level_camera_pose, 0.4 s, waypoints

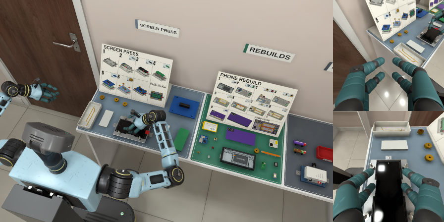R -155 1335 775, -68 71 19, 27 0 96, 59, tips 19 -38 131, 19 37 131, -19 37 131, -19 -38 131. L -564 1230 897, 67 64 37, 49 -1 -87, 15, tips 19 16 131, 19 -16 131, -19 -16 131, -19 16 131. Base. Camera 1399, 3 84 54, 100 -3 0
R461834444432571519527500596059t500500500i500500500m500500500r500500500 L359808474567564537549499413015t500500500i500500500m500500500r500500500 B500500500

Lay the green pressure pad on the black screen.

R464825443434571523533500594072t500494500i500507500m500507499r500493500
